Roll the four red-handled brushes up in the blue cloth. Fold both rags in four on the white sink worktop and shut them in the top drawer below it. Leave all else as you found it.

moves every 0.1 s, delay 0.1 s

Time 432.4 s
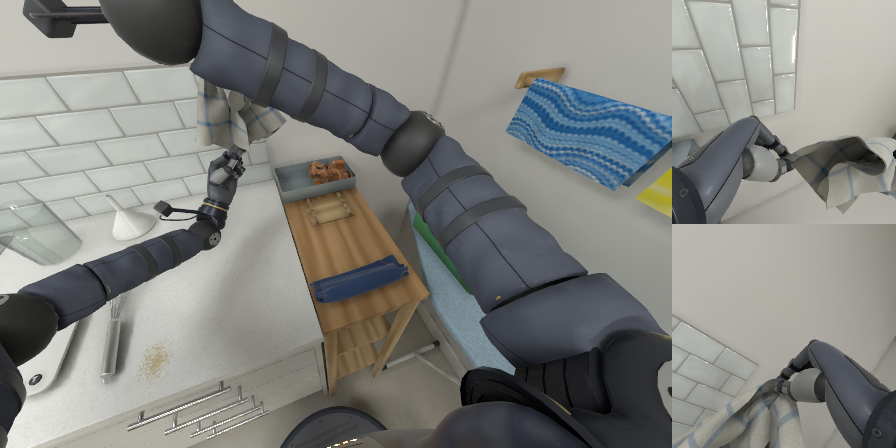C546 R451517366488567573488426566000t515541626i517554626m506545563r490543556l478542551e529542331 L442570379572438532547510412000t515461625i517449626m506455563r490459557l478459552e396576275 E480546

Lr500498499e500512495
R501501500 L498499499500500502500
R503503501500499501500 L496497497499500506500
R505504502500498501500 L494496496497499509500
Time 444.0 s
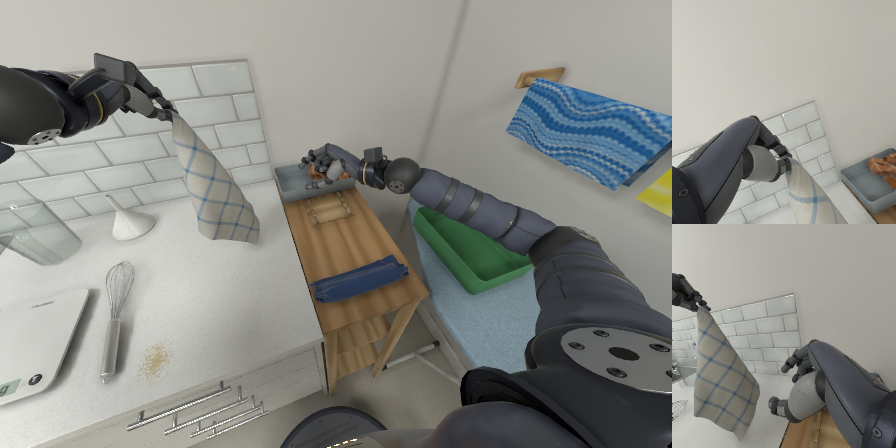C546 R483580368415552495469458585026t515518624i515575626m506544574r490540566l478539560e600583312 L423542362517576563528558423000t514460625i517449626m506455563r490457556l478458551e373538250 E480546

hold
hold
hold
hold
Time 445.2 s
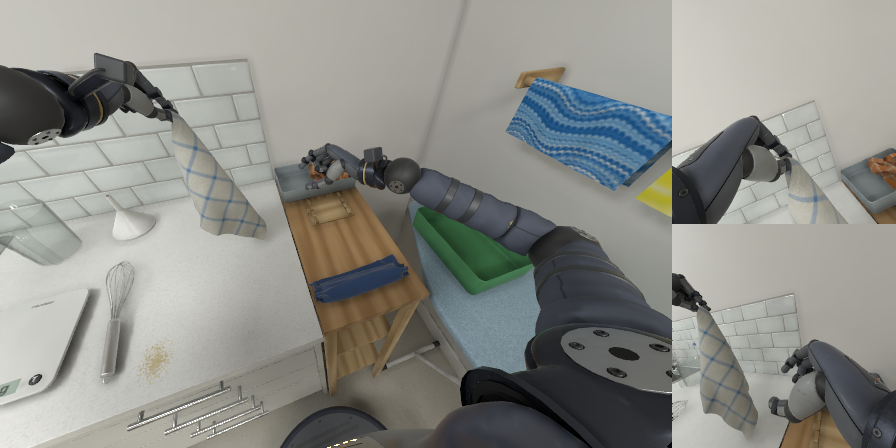C546 R483580368415552495469458585026t515518624i515575626m506544574r490540566l478539560e600583312 L423542362517576563528558423000t514460625i517449626m506455563r490457556l478458551e373538250 E480546

hold
hold
hold
hold
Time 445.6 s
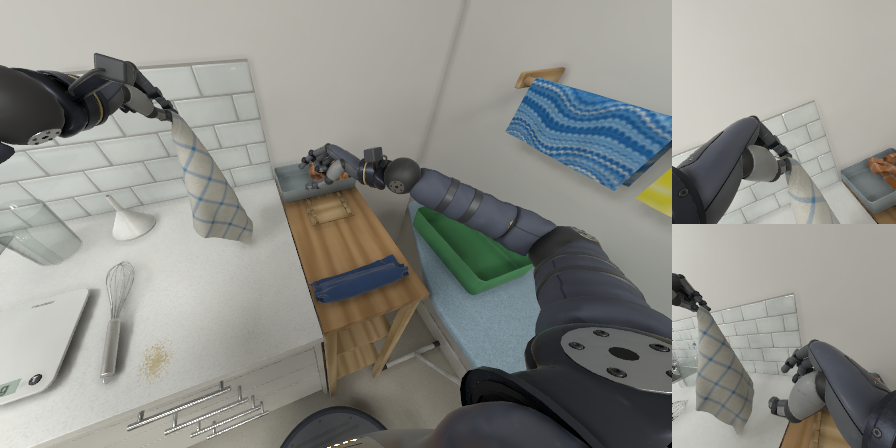C546 R483580368415552495469458585026t515518624i515575626m506544574r490540566l478539560e600583312 L423542362517576563528558423000t514460625i517449626m506455563r490457556l478458551e373538250 E480546

hold
hold
hold
hold
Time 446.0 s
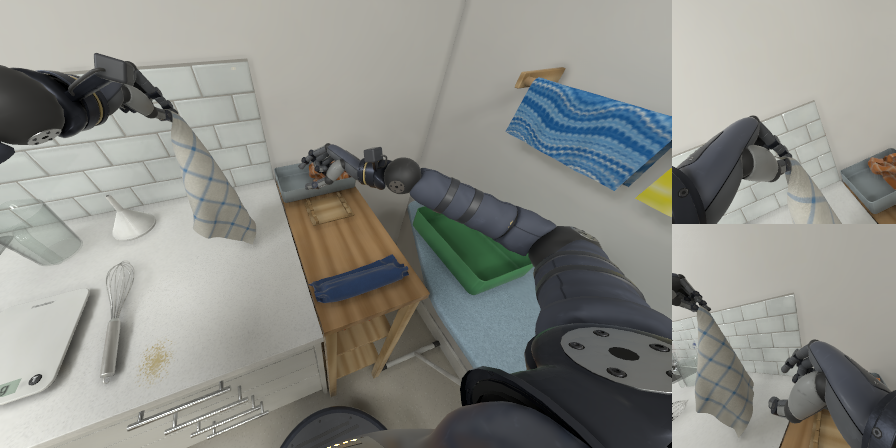C546 R483580368415552495469458585026t515518624i515575626m506544574r490540566l478539560e600583312 L423542362517576563528558423000t514460625i517449626m506455563r490457556l478458551e373538250 E480546

hold
hold
hold
hold
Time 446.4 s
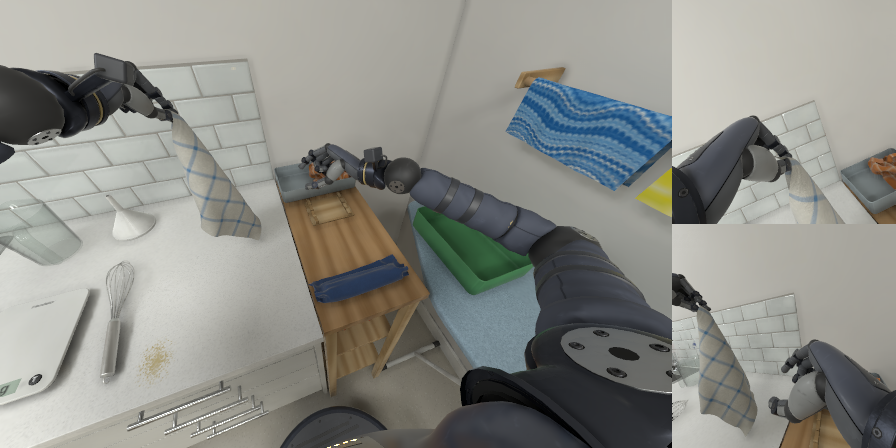C546 R483580368415552495469458585026t515518624i515575626m506544574r490540566l478539560e600583312 L423542362517576563528558423000t514460625i517449626m506455563r490457556l478458551e373538250 E480546

hold
hold
hold
hold
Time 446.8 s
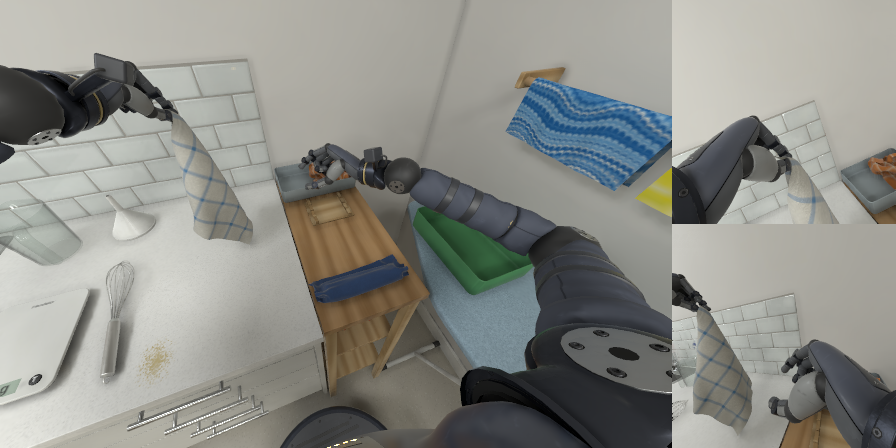C546 R483580368415552495469458585026t515518624i515575626m506544574r490540566l478539560e600583312 L423542362517576563528558423000t514460625i517449626m506455563r490457556l478458551e373538250 E480546

hold
hold
hold
hold
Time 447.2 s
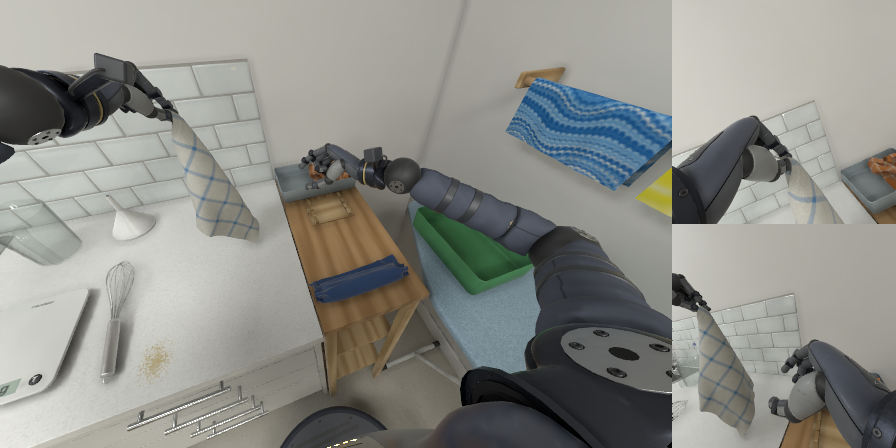C546 R483580368415552495469458585026t515518624i515575626m506544574r490540566l478539560e600583312 L423542362517576563528558423000t514460625i517449626m506455563r490457556l478458551e373538250 E480546

hold
hold
hold
hold
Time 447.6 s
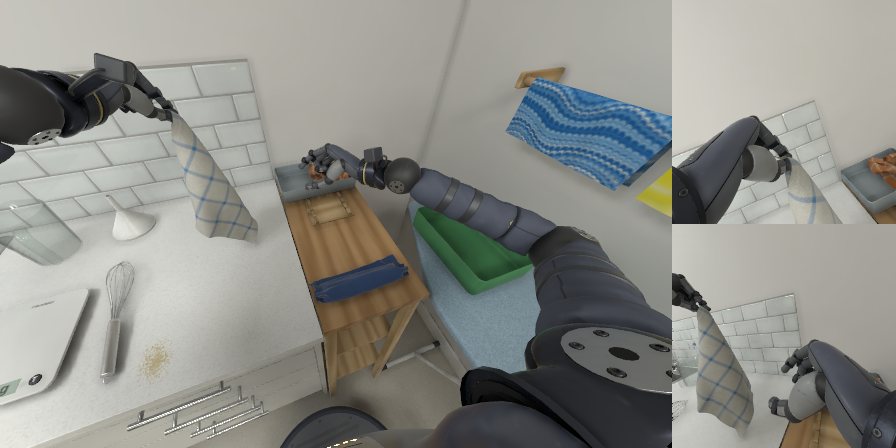C546 R483580368415552495469458585026t515518624i515575626m506544574r490540566l478539560e600583312 L423542362517576563528558423000t514460625i517449626m506455563r490457556l478458551e373538250 E480546

hold
hold
hold
hold
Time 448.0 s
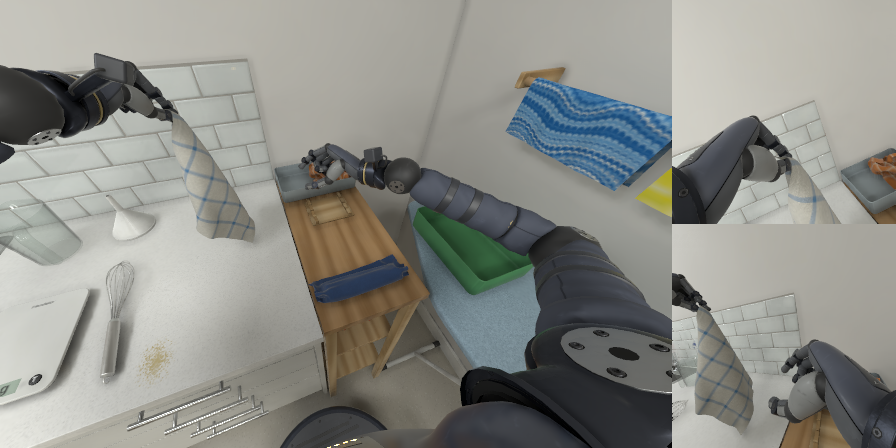C546 R483580368415552495469458585026t515518624i515575626m506544574r490540566l478539560e600583312 L423542362517576563528558423000t514460625i517449626m506455563r490457556l478458551e373538250 E480546

hold
hold
hold
hold
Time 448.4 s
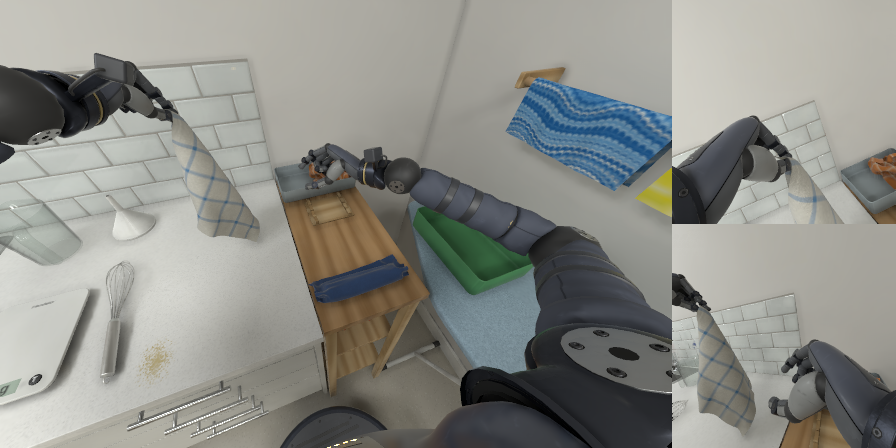C546 R483580368415552495469458585026t515518624i515575626m506544574r490540566l478539560e600583312 L423542362517576563528558423000t514460625i517449626m506455563r490457556l478458551e373538250 E480546

hold
hold
hold
hold
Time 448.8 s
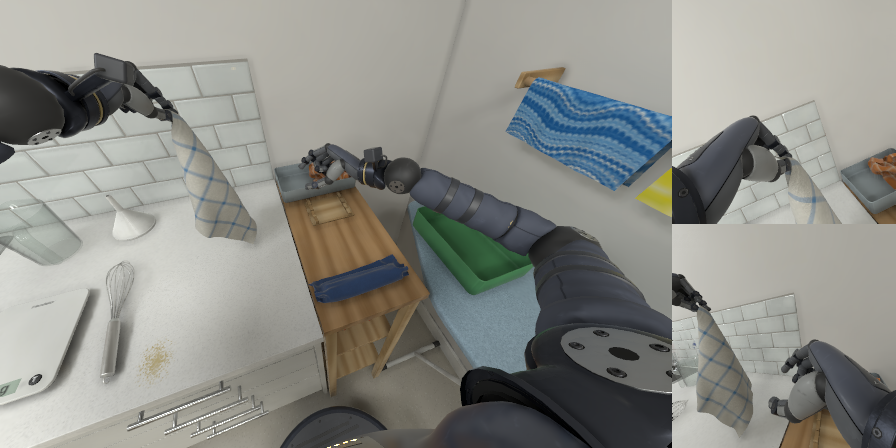C546 R483580368415552495469458585026t515518624i515575626m506544574r490540566l478539560e600583312 L423542362517576563528558423000t514460625i517449626m506455563r490457556l478458551e373538250 E480546

hold
hold
hold
hold
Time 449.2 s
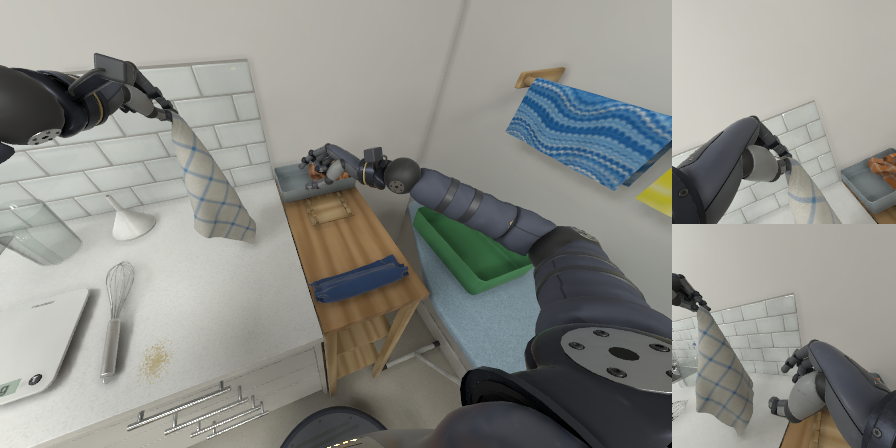C546 R483580368415552495469458585026t515518624i515575626m506544574r490540566l478539560e600583312 L423542362517576563528558423000t514460625i517449626m506455563r490457556l478458551e373538250 E480546

hold
hold
hold
hold
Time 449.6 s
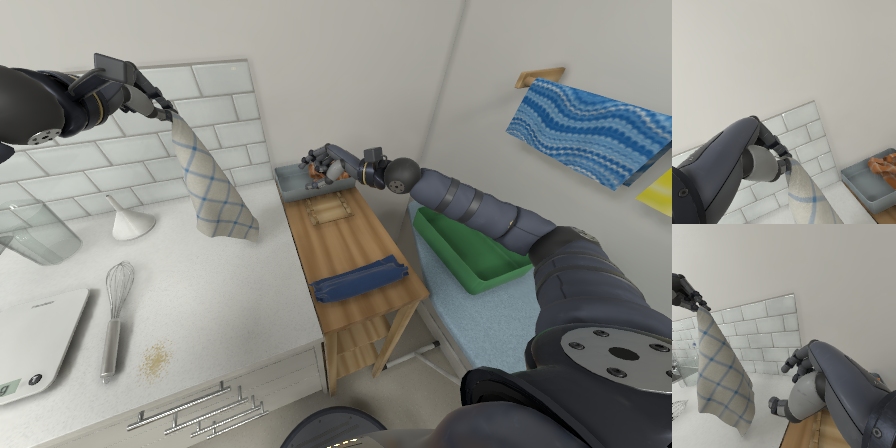C546 R483580368415552495469458585026t515518624i515575626m506544574r490540566l478539560e600583312 L423542362517576563528558423000t514460625i517449626m506455563r490457556l478458551e373538250 E480546

hold
hold
hold
hold
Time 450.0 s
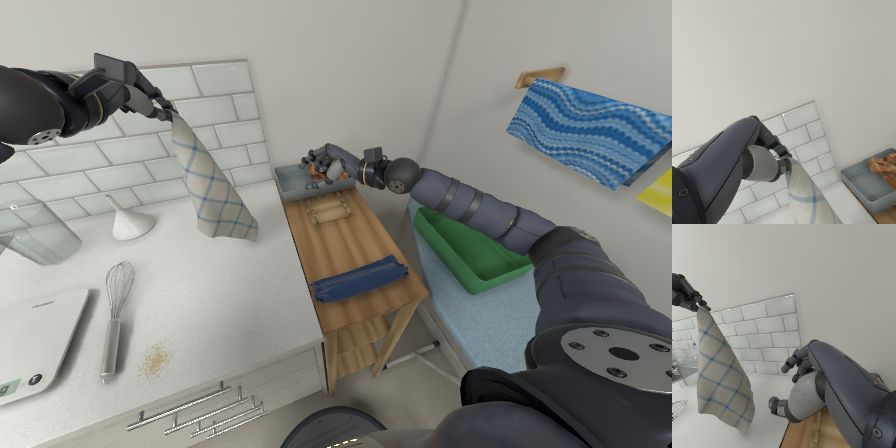C546 R483580368415552495469458585026t515518624i515575626m506544574r490540566l478539560e600583312 L423542362517576563528558423000t514460625i517449626m506455563r490457556l478458551e373538250 E480546

hold
hold
hold
hold
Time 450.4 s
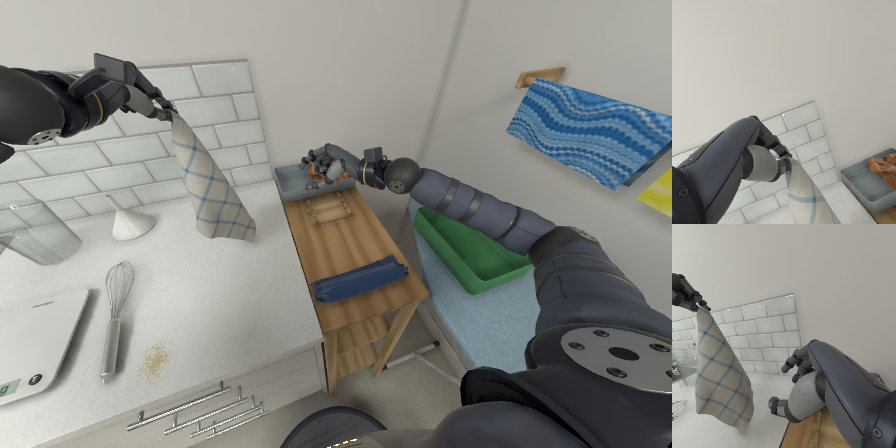C546 R483580368415552495469458585026t515518624i515575626m506544574r490540566l478539560e600583312 L423542362517576563528558423000t514460625i517449626m506455563r490457556l478458551e373538250 E480546

L500499499498498501500
L500498499495495502500
L500498498494494503500
L500498498494494503500
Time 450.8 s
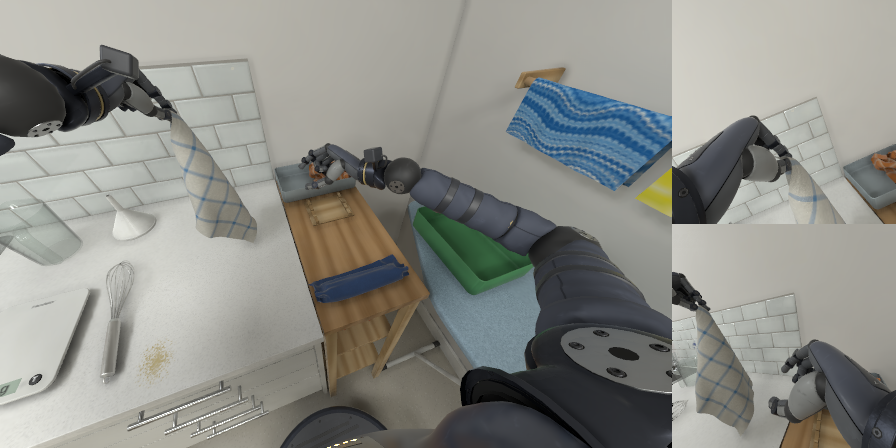C546 R483580368415552495469458585026t515518624i515575626m506544574r490540566l478539560e601583312 L423542361513579560530555422000t514459625i517449626m506455563r490457556l478458551e374536251 E480546

L499497498494493503500
L499498498493492504500
L500498498492492504500
R500500500 L500497499491491504500
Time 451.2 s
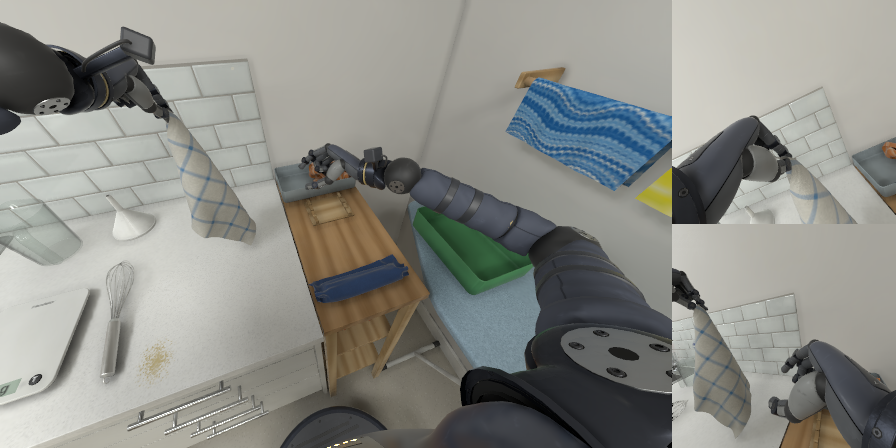C546 R483580368415552495469458585026t515518624i515575626m506544574r490540566l478539560e601583312 L422541360503585553536549420000t514459625i517449626m506455563r490457556l478458551e377532254 E480546

L499496498491490504500
L499497498491490505500
L499497498491490505500
L499497498490489505500
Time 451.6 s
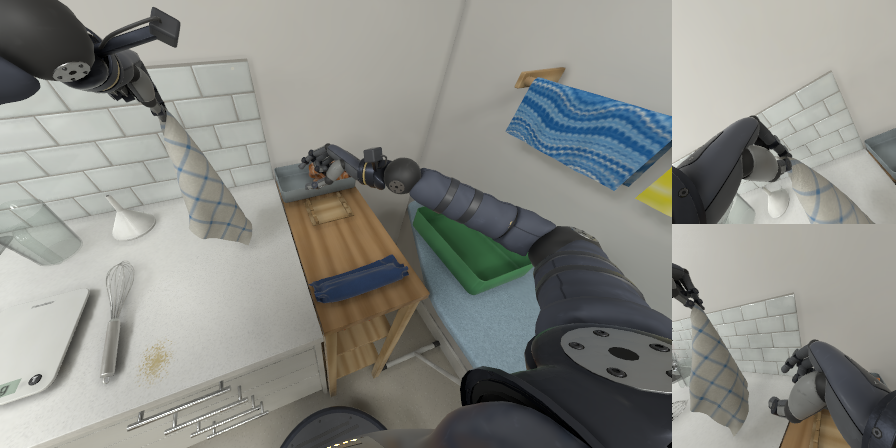C546 R483580368415552495469458585026t515518624i515575626m506544574r490540566l478539560e600583312 L421540359490591541545541420000t514459625i517449626m506455563r490457556l478458551e383526259 E480546

L499497498490489505500e520482513
L499497498490489505500
L498497498490490505500
L499497499490490504500
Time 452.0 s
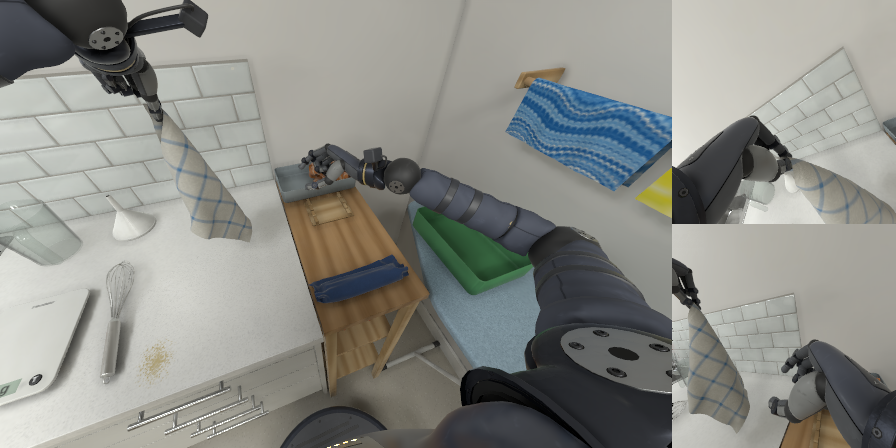C546 R483580368415552495469458585026t515518624i515575626m506544574r490540566l478539560e600583312 L420539358479595525555532423000t513459625i517449626m506455563r490457556l478458551e391519265 E480546

L499498499491490504500
L499497498492491504500
L498497498492492504500
L498498498493492504500
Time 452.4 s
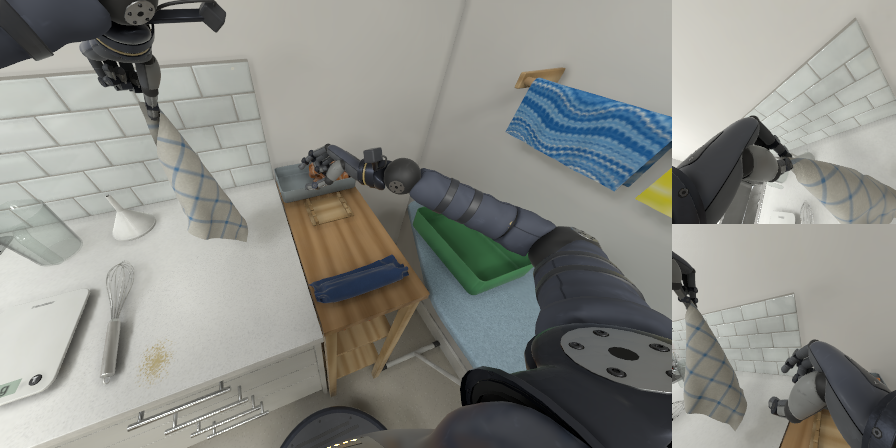C546 R483580368415552495469458585026t515518624i515575626m506544574r490540566l478539560e600583312 L419538356471595508564526427000t513459625i517449626m506455563r490457556l478458551e400515270 E480546

L499499499493492504500
L499499499494493503500
L499499499494494503500
L498499499495495503500
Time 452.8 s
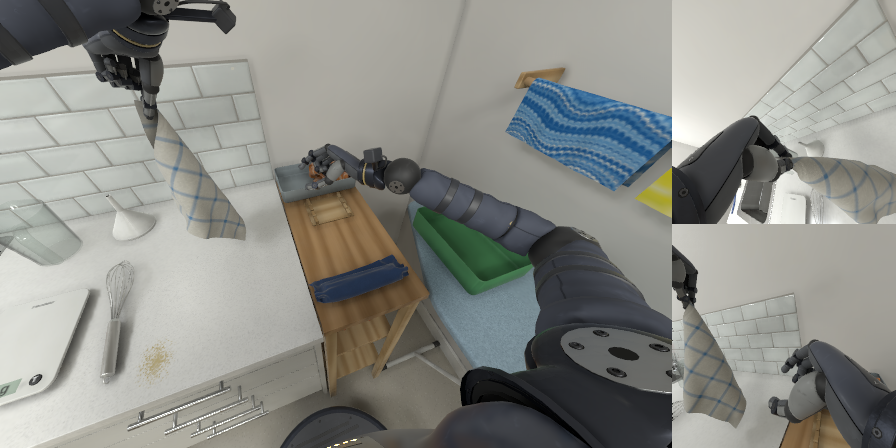C546 R483580368415552495469458585026t515518624i515575626m506544574r490540566l478539560e600583312 L418538355466594496570522432000t513459625i517449626m506455563r490457556l478458551e407513274 E480546

L499499500497496502500
hold
L500499499500500500500
hold
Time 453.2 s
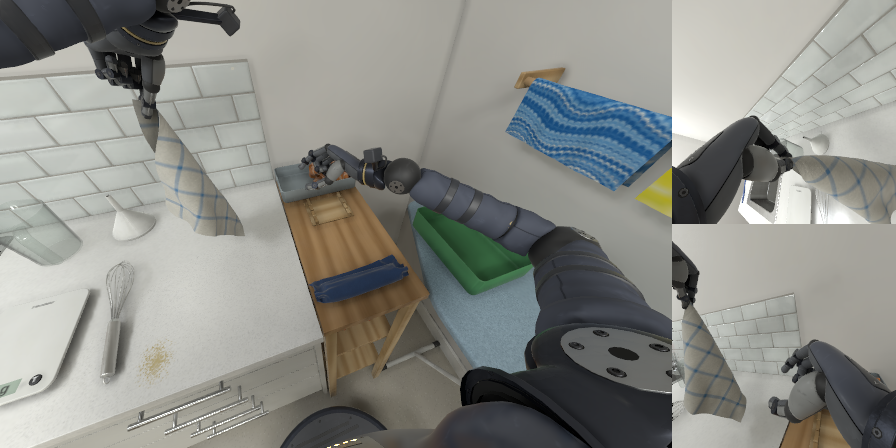C546 R483580368415552495469458585026t515518624i515575626m506544574r490540566l478539560e600583312 L418537355464593490573521435000t513459625i517449626m506455563r490457556l478458551e411513276 E480546

hold
L500500500
hold
hold
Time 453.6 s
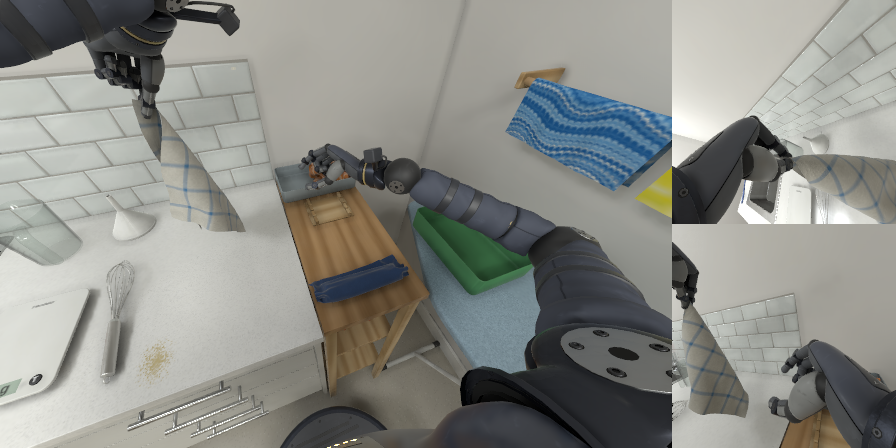C546 R483580368415552495469458585026t515518624i515575626m506544574r490540566l478539560e600583312 L418537355464593490572521434000t513459625i517449626m506455563r490457556l478458551e410513276 E480546

hold
hold
hold
hold
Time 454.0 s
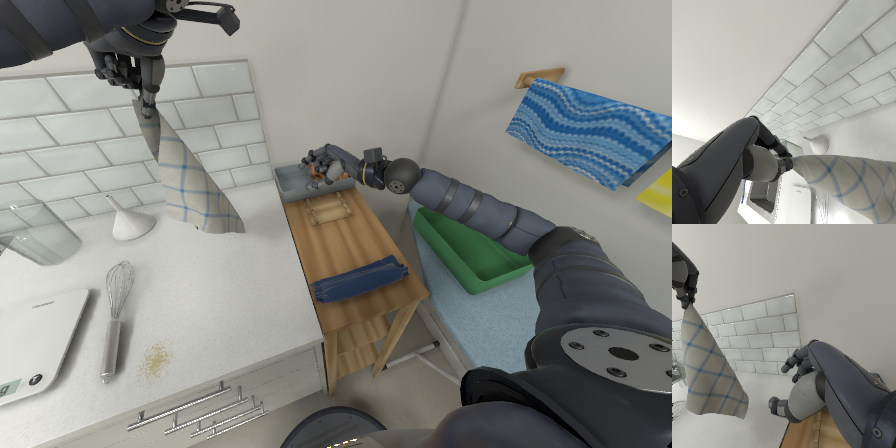C546 R483580368415552495469458585026t515518624i515575626m506544574r490540566l478539560e600583312 L418537355464593490572521434000t513459625i517449626m506455563r490457556l478458551e410513276 E480546

hold
hold
hold
hold
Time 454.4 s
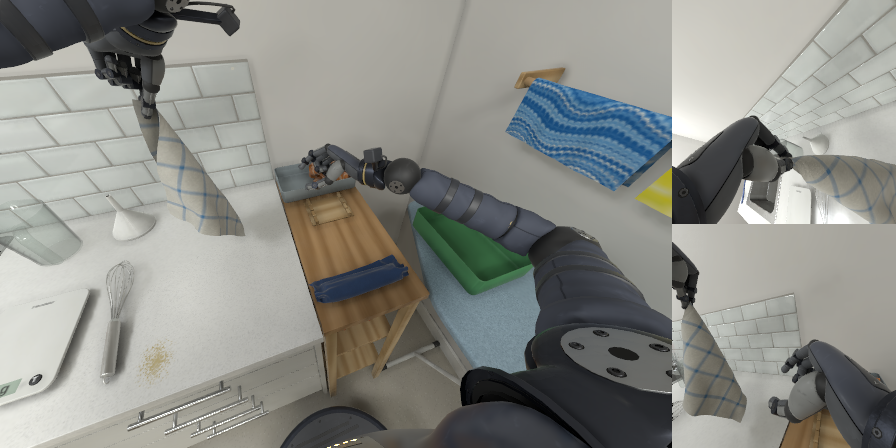C546 R483580368415552495469458585026t515518624i515575626m506544574r490540566l478539560e600583312 L418537355464593490572521434000t513459625i517449626m506455563r490457556l478458551e410513276 E480546

hold
hold
hold
hold
hold
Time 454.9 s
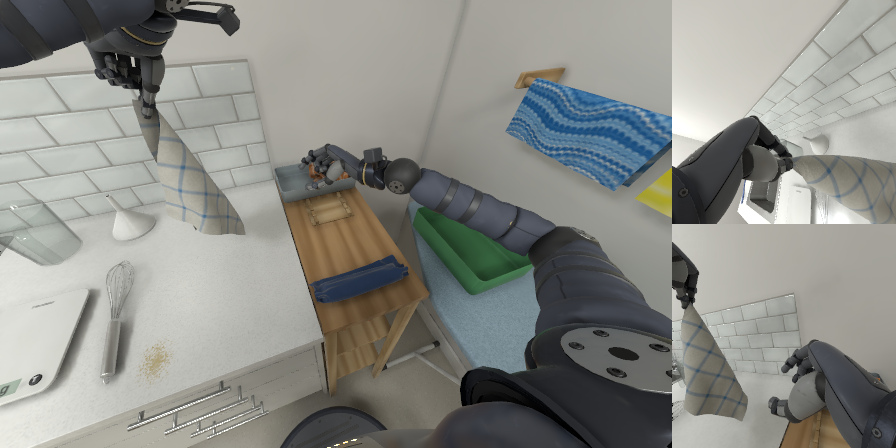C546 R483580368415552495469458585026t515518624i515575626m506544574r490540566l478539560e600583312 L418537355464593490572521434000t513459625i517449626m506455563r490457556l478458551e410513276 E480546

hold
hold
hold
hold
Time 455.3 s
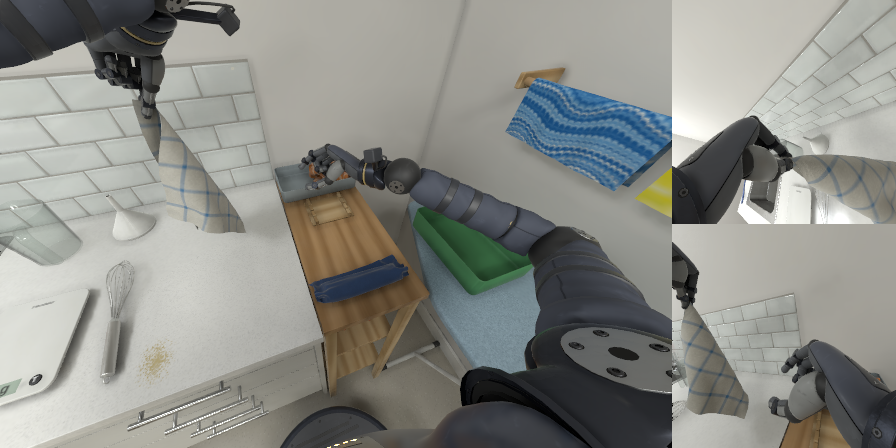C546 R483580368415552495469458585026t515518624i515575626m506544574r490540566l478539560e600583312 L418537355464593490572521434000t513459625i517449626m506455563r490457556l478458551e410513276 E480546

hold
L500500501498502502500
L501500502496504504500
L502500503495505506500
L502500503495505507500
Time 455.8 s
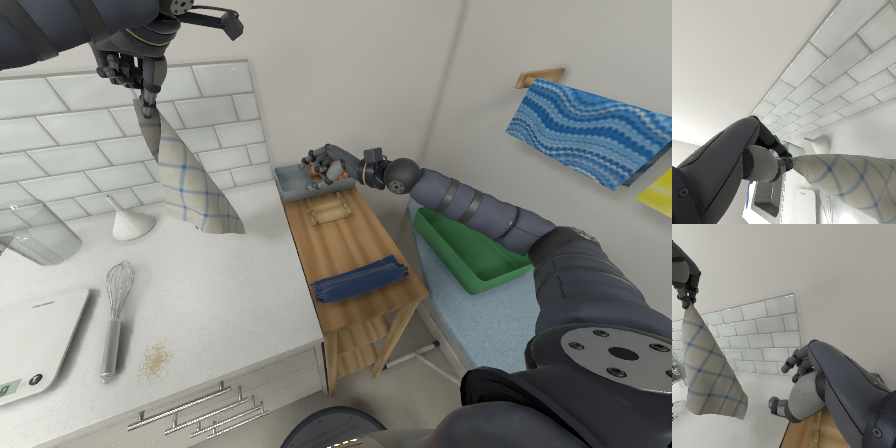C546 R483580368415552495469458585026t515518624i515575626m506544574r490540566l478539560e600583312 L418537356459590488568522430000t513459625i517449626m506455563r490457556l478458551e412513277 E480546

L502501503494505507500
L501501503494506507500
L501501503494506507500
L502500503493507508500
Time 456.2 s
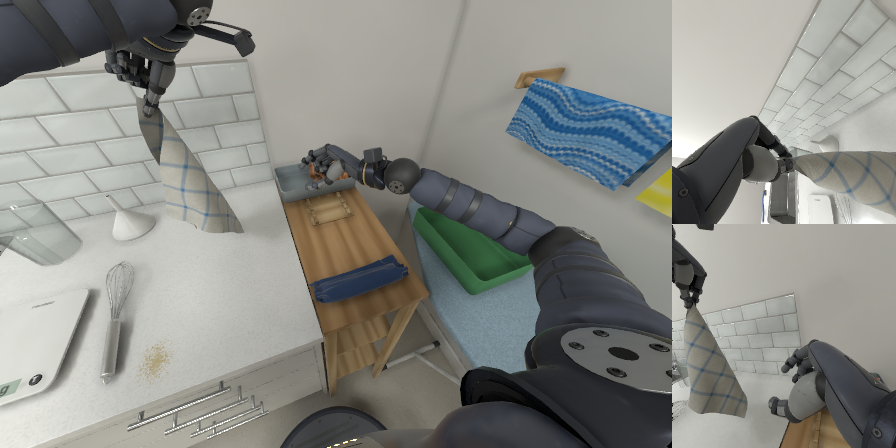C546 R483580368415552495469458585026t515518624i515575626m506544574r490540566l478539560e600583312 L418538357448584484559522423000t513459625i517449626m506455563r490457556l478458551e414513278 E480546

L502500504493507508500e508496501
L502501504493507509500
L502501504492508510500
L502501504491509510500
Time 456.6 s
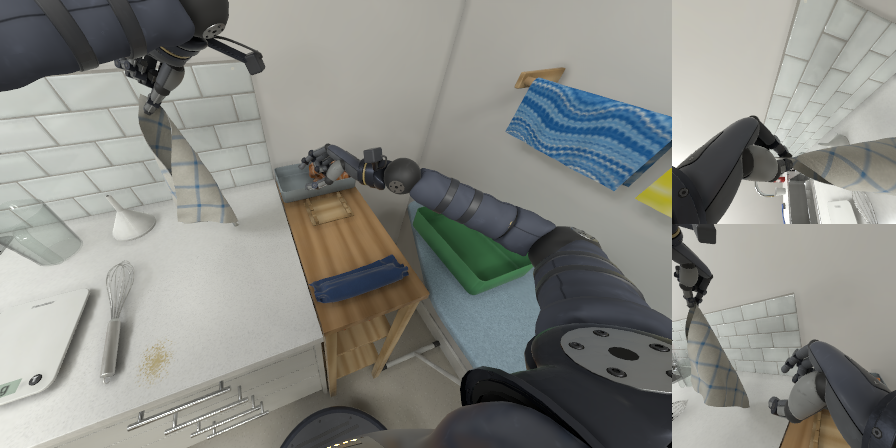C546 R483580368415552495469458585026t515518624i515575626m506544574r490540566l478539560e600583312 L419537358437576481549520415000t513459625i517449626m506455563r490457556l478458551e417512279 E480546

L501501504491509510500
L502501504492509510500
L503502504493509510500
L503502503494510511500
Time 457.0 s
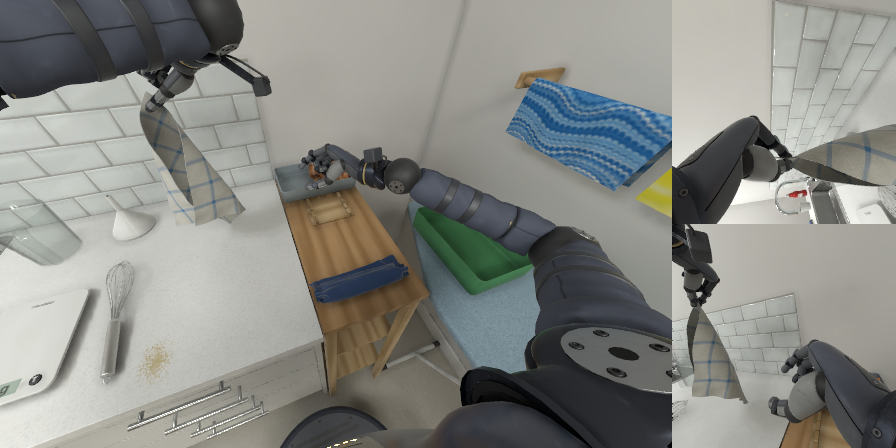C546 R483580368415552495469458585026t515518624i515575626m506544574r490540566l478539560e600583312 L419537361423561482533514407000t513459625i517449626m506455563r490457556l478458551e419512280 E480546

L502502502494510511500
L501501501495510511500
L502501501496510510500
L502501501496510510500e498494495
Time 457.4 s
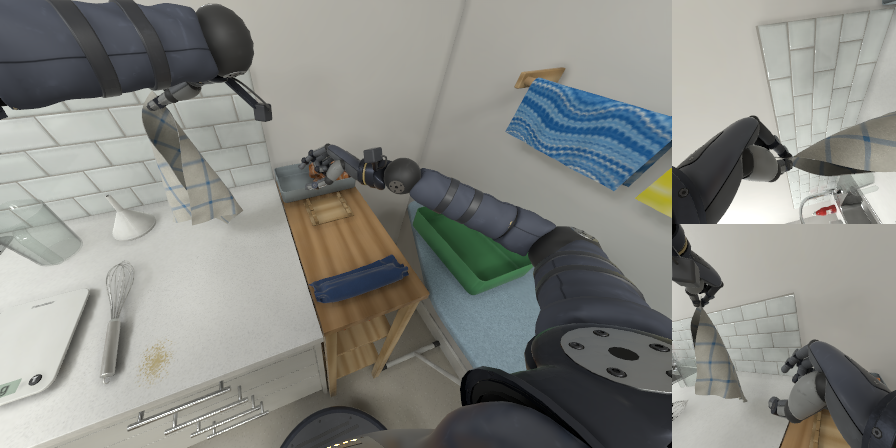C546 R483580368415552495469458585026t515518624i515575626m506544574r490540566l478539560e600583312 L419538362413548489518511402000t513459625i517449626m506455563r490457556l478458551e418511279 E480546

L502501501496509509500
L502500500496508509500
L501501501497508508500
L500501501497507508500
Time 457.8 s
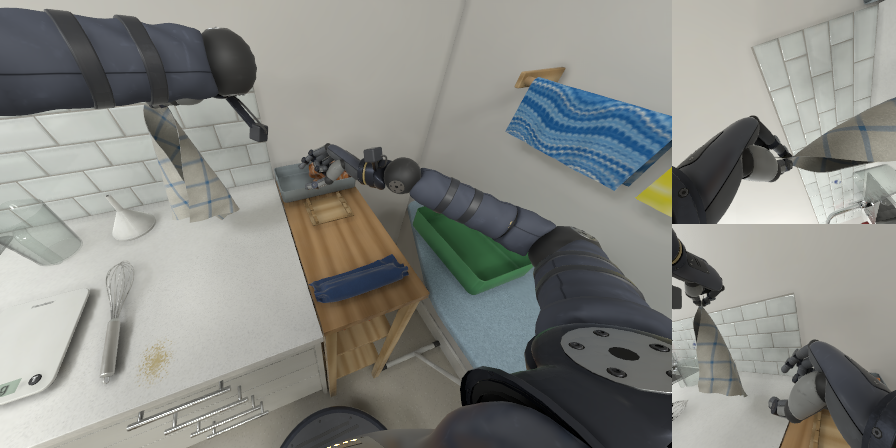C546 R483580368415552495469458585026t515518624i515575626m506544574r490540566l478539560e600583312 L420537363406535499504507400000t513459625i517449625m506455563r490457556l478458551e417509277 E480546

L501501501497507507500
L502501500497507507500
L501501500497506506500
L500501500497505506500
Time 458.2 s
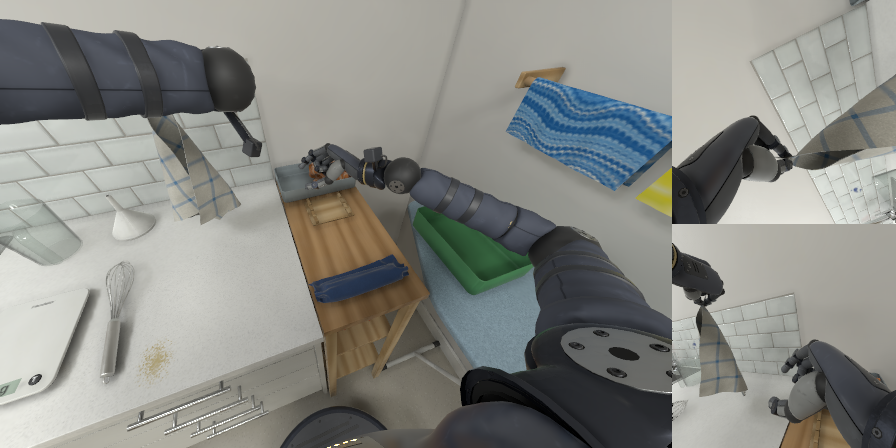C546 R483580368415552495469458585026t515518624i515575626m506544574r490540566l478539560e600583312 L421538363403525507493502400000t513459625i517449625m506455563r490457556l478458551e415508276 E480546

hold
hold
hold
hold
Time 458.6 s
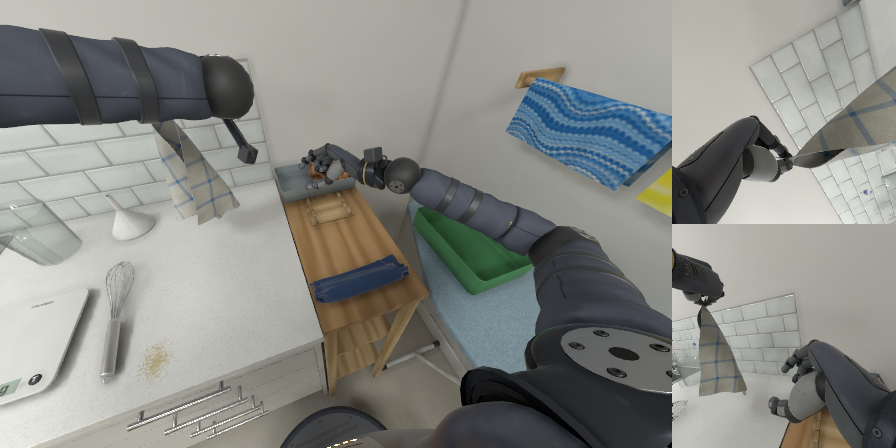C546 R483580368415552495469458585026t515518624i515575626m506544574r490540566l478539560e600583312 L420538364403521510490500401000t513459625i517449625m506455563r490457556l478458551e415508275 E480546

L501500500500501500500
hold
L500500500500500500500
hold
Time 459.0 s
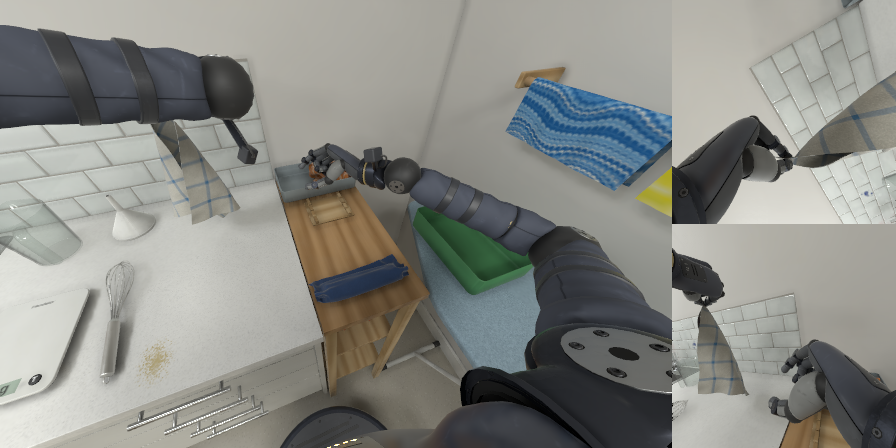C546 R483580368415552495469458585026t515518624i515575626m506544574r490540566l478539560e600583312 L421538364403521511489500401000t513459625i517449625m506455563r490457556l478458551e414508275 E480546

hold
hold
hold
hold
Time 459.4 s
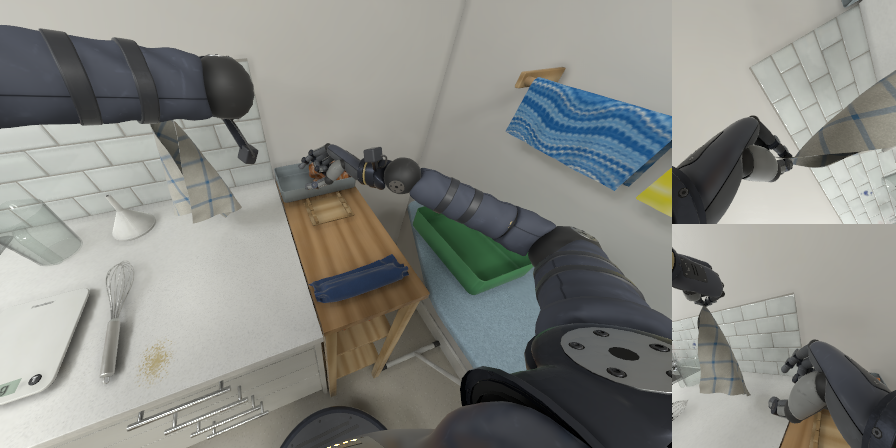C546 R483580368415552495469458585026t515518624i515575626m506544574r490540566l478539560e600583312 L421538364403521510489500401000t513459625i517449625m506455563r490457556l478458551e415508275 E480546

hold
hold
hold
hold
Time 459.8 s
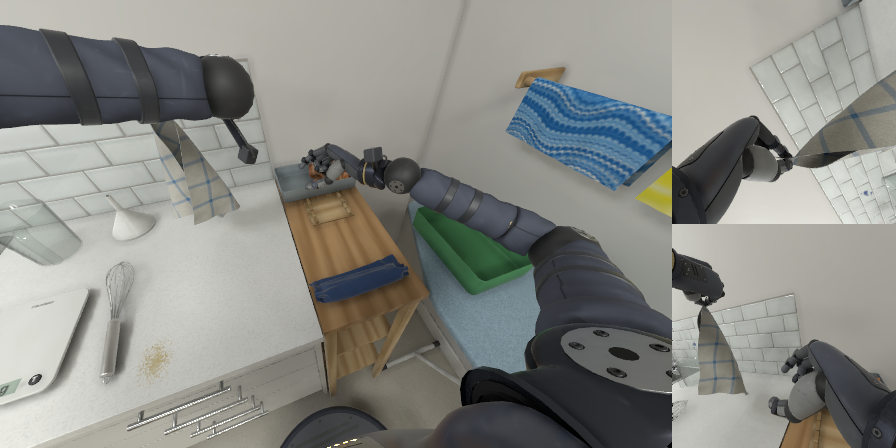C546 R483580368415552495469458585026t515518624i515575626m506544574r490540566l478539560e600583312 L421538364403521510489500401000t513459625i517449625m506455563r490457556l478458551e415508275 E480546

hold
hold
hold
hold
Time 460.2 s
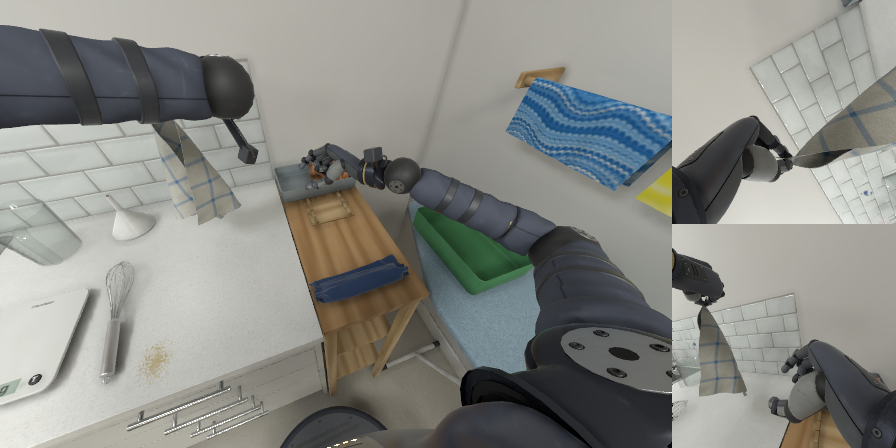C546 R483580368415552495469458585026t515518624i515575626m506544574r490540566l478539560e600583312 L421538364403521510489500401000t513459625i517449625m506455563r490457556l478458551e415508275 E480546

hold
hold
hold
hold
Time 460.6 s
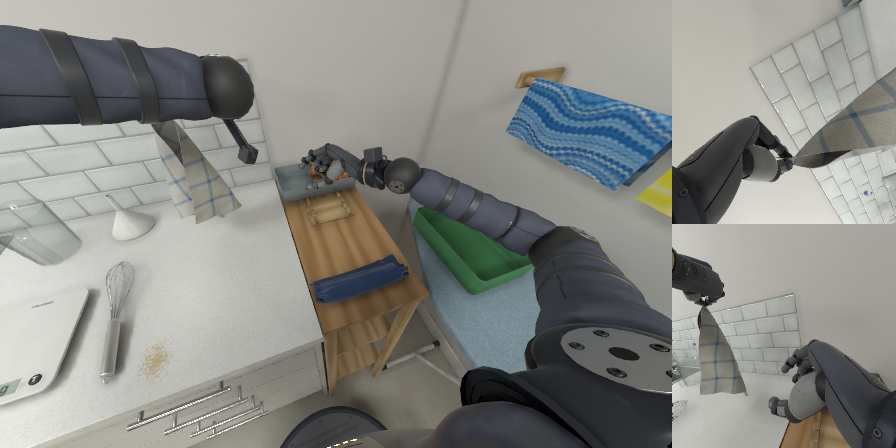C546 R483580368415552495469458585026t515518624i515575626m506544574r490540566l478539560e600583312 L421538364403521510489500401000t513459625i517449625m506455563r490457556l478458551e415508275 E480546

hold
hold
hold
hold
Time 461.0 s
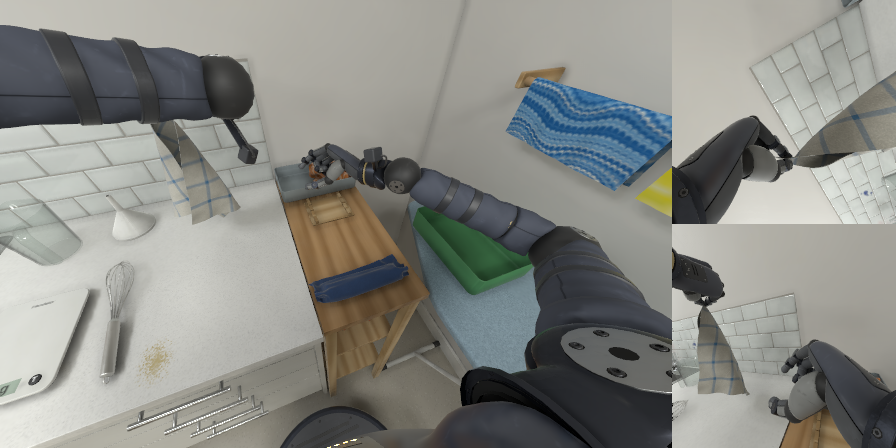C546 R483580368415552495469458585026t515518624i515575626m506544574r490540566l478539560e600583312 L421538364403521510489500401000t513459625i517449625m506455563r490457556l478458551e415508275 E480546

hold
hold
hold
hold
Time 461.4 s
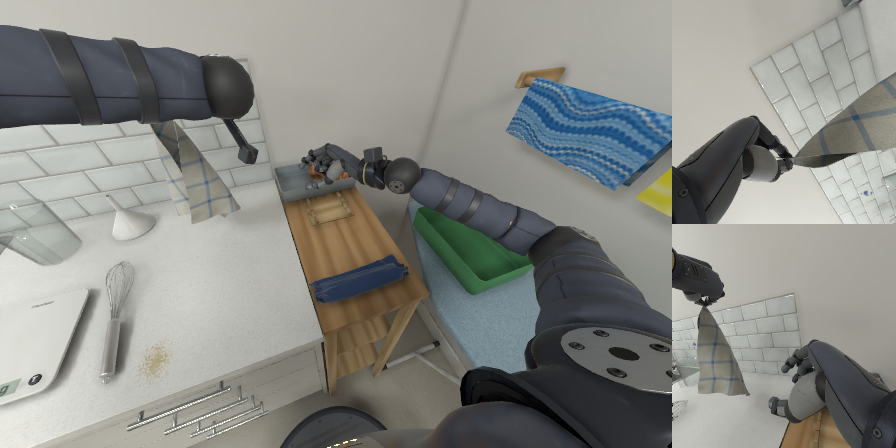C546 R483580368415552495469458585026t515518624i515575626m506544574r490540566l478539560e600583312 L421538364403521510489500401000t513459625i517449625m506455563r490457556l478458551e415508275 E480546

hold
hold
hold
hold
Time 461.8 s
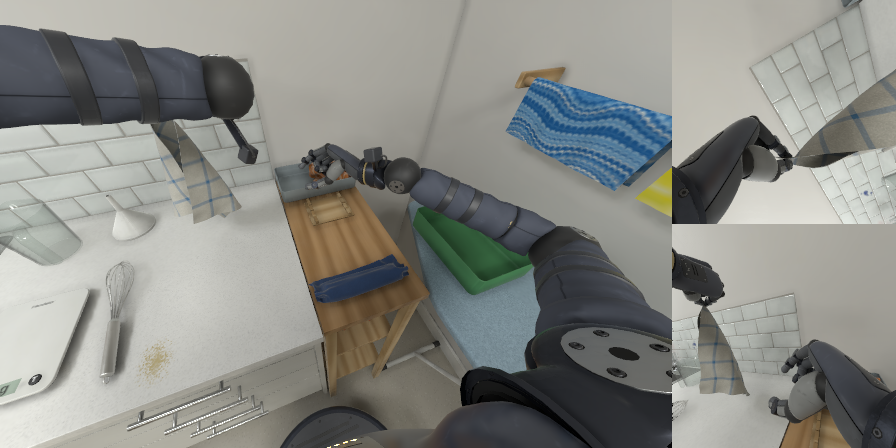C546 R483580368415552495469458585026t515518624i515575626m506544574r490540566l478539560e600583312 L421538364403521510489500401000t513459625i517449625m506455563r490457556l478458551e415508275 E480546

hold
hold
hold
hold
